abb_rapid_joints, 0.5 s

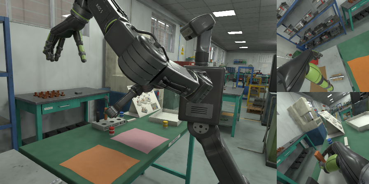R joints 81 8 -129 56 -138 93 22, 658 -261 93, 82 -37 -44, -38 -92 7, 5, tips 15 35 123, 15 66 126, 7 45 63, -10 43 56, -22 42 51. L joints 123 66 -78 91 88 -98 25, 464 384 477, 0 0 -100, -100 0 0, 96, tips 15 12 123, 21 -106 124, 4 -106 125, -13 -107 122, -28 -104 102. Torso joints 459. Base. Camera 46 900 472, 30 -94 -16, -95 -31 5
T_ROB_R: MoveAbsJ [81.1,7.8,-129.2,56.2,-137.5,93.0,22.4], vmax, fine, tool0;
T_ROB_R: g_MoveTo 5.1;
T_ROB_R: Set_thumb [15.3,35.1,123.2];
T_ROB_R: Set_index [15.2,65.6,125.8];
T_ROB_R: Set_middle [6.8,44.8,62.5];
T_ROB_R: Set_ring [-10.4,43.4,56.0];
T_ROB_R: Set_little [-21.9,41.8,50.7];
T_ROB_L: MoveAbsJ [122.7,66.0,-78.4,91.0,88.4,-97.7,24.8], vmax, fine, tool0;
T_ROB_L: g_MoveTo 96.0;
T_ROB_L: Set_thumb [15.1,12.0,123.1];
T_ROB_L: Set_index [21.1,-105.7,124.2];
T_ROB_L: Set_middle [4.0,-106.2,125.3];
T_ROB_L: Set_ring [-12.5,-106.9,121.5];
T_ROB_L: Set_little [-28.1,-104.4,102.2];
Set_torso [458.6];
Set_base [0.0,0.0,0.0];

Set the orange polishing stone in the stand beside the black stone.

T_ROB_R: MoveAbsJ [79.6,6.7,-129.3,53.4,-137.3,92.4,21.7], vmax, fine, tool0;
T_ROB_R: g_MoveTo 0.0;
T_ROB_R: Set_thumb [16.4,42.5,121.1];
T_ROB_R: Set_index [16.2,57.8,123.9];
T_ROB_R: Set_ring [-10.6,43.7,55.9];
T_ROB_R: Set_little [-21.5,41.8,50.7];
Set_base [0.2,0.0,0.0];
